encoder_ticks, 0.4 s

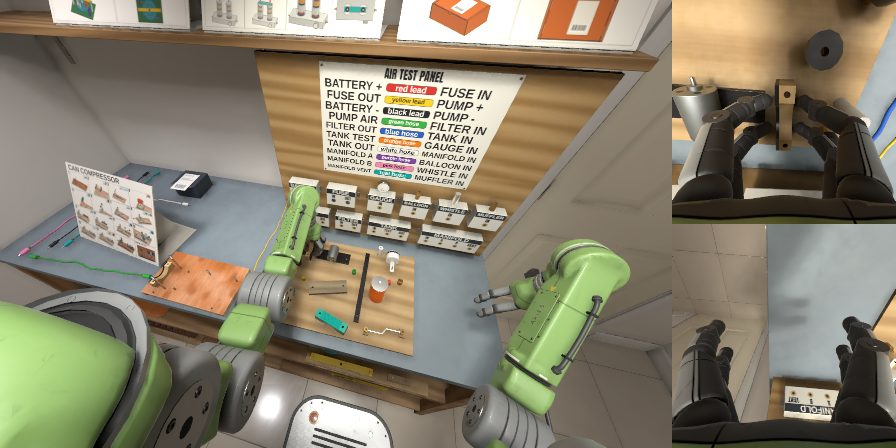R joints 25 -18 70 73 105 164 -15, 446 -369 149, 11 -5 -99, -8 99 -6, 126, tips 18 -74 147, 18 74 147, -18 74 147, -18 -74 147. L joints 4 15 46 37 41 -121 -50, 598 229 29, 0 0 -100, -4 100 0, 27, tips 18 22 147, 18 -21 146, -18 -22 146, -18 21 147. Torso joints 762. Base. Camera 110 17 747, 65 15 -74, 23 -97 0
2334,1839,2850,2879,3246,3918,1883,126,18,-74,147,18,74,147,-18,74,147,-18,-74,147,2089,2222,2568,2468,2520,674,1480,27,18,22,147,18,-21,146,-18,-22,146,-18,21,147,762,0,0,2048

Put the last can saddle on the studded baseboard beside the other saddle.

2334,1839,2849,2879,3246,3917,1883,126,18,-74,147,18,74,147,-18,74,147,-18,-74,147,2089,2222,2568,2468,2520,674,1480,11,18,13,147,18,-13,147,-18,-15,146,-18,12,147,762,0,0,2048
